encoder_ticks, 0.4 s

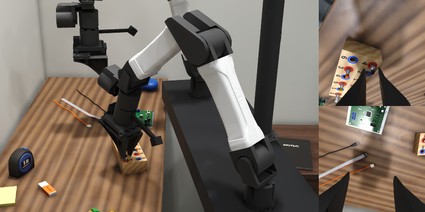R joints -3 15 94 70 89 -3, 359 -319 188, 1 1 -100, 1 100 1, 75. L joints 51 32 101 28 89 -2, 322 -26 57, 20 -27 -94, 80 60 0, 22. Camera 421 1232 784, -13 -90 -42, -99 15 0
2008,2220,3113,2849,3066,2017,75,2629,2407,3202,2362,3063,2026,22

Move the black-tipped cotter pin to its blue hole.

2008,2220,3113,2849,3066,2017,75,2630,2407,3201,2362,3063,2011,0
